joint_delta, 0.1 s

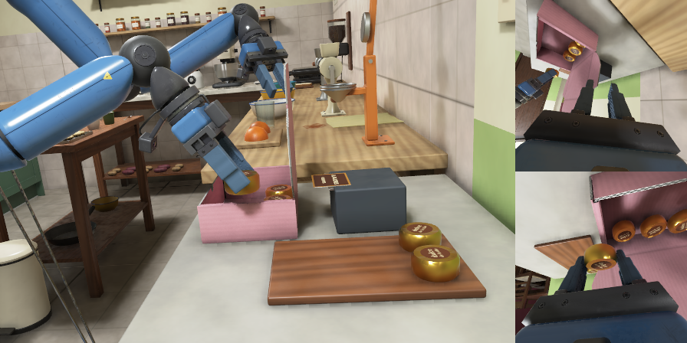R joints -19 0 114 -15 -83 25, 526 -126 111, 55 -8 -83, 14 99 -1, 55. L joints 14 28 88 46 -104 -66, 627 193 213, 26 -66 -71, 93 37 0, 29. Torso joints 741. Base. Camera 527 -825 293, 3 97 -25, 99 -6 -9

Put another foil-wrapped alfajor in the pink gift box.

R416519481461478574496 B500500500
